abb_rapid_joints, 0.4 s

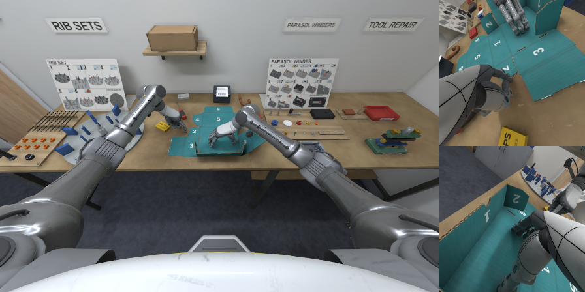R joints 43 25 -42 90 72 -72 -40, 621 -18 11, 1 3 -100, -1 100 3, 104, tips 9 -11 132, 25 113 135, 7 113 135, -11 113 132. L joints 49 30 -26 63 68 -87 -59, 726 264 20, -3 19 -98, -15 97 19, 0, tips 27 -85 102, 31 -119 131, 6 -44 71, -11 -41 63. Torso joints 695. Base. Head 0 52. Camera 127 0 622, 62 0 -78, 0 -100 0
T_ROB_R: MoveAbsJ [43.4,24.9,-42.3,90.2,72.0,-72.0,-40.0], vmax, fine, tool0;
T_ROB_R: g_MoveTo 103.7;
T_ROB_R: Set_thumb [8.7,-10.8,132.1];
T_ROB_R: Set_index [25.2,112.9,134.7];
T_ROB_R: Set_middle [6.6,113.0,135.4];
T_ROB_R: Set_ring [-11.2,113.4,131.6];
T_ROB_L: MoveAbsJ [49.3,30.1,-26.0,63.1,68.0,-86.6,-59.4], vmax, fine, tool0;
T_ROB_L: g_MoveTo 0.0;
T_ROB_L: Set_thumb [27.2,-85.2,101.9];
T_ROB_L: Set_index [30.8,-118.5,131.0];
T_ROB_L: Set_middle [5.6,-43.6,70.7];
T_ROB_L: Set_ring [-11.1,-40.5,63.0];
Set_torso [695.1];
Set_base [0.0,0.0,0.0];
Set_head [0.0,51.6];

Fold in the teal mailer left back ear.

T_ROB_R: MoveAbsJ [43.2,24.3,-42.8,88.3,72.1,-71.6,-40.8], vmax, fine, tool0;
T_ROB_R: g_MoveTo 92.6;
T_ROB_R: Set_thumb [9.7,-6.0,133.2];
T_ROB_R: Set_index [25.0,113.2,134.6];
T_ROB_R: Set_middle [4.2,114.2,136.7];
T_ROB_R: Set_ring [-11.3,113.4,131.7];
T_ROB_L: MoveAbsJ [49.3,29.8,-26.2,62.1,67.8,-85.9,-60.0], vmax, fine, tool0;
T_ROB_L: Set_thumb [27.4,-85.6,102.3];
T_ROB_L: Set_index [31.2,-118.7,130.9];
T_ROB_L: Set_middle [5.8,-43.5,69.2];
T_ROB_L: Set_ring [-11.1,-40.6,62.9];
Set_torso [694.0];
Set_base [0.1,0.0,0.0];
